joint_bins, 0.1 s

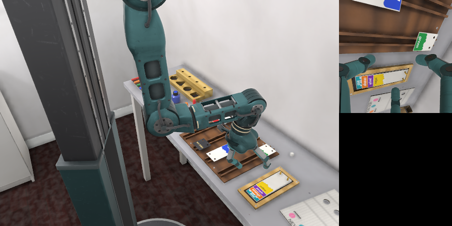R joints -12 -4 100 3 -111 3, 386 73 63, 42 10 -90, 89 14 43, 84, tips 0 -50 153, 44 25 153, -44 25 153. Torso joints 821. Base. Camera 151 -603 752, -5 81 -58, 100 2 -5

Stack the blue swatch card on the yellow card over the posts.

117 124 131 113 130 110 146 128 128 128 128 128 128 128 128 128 128 128 128 128
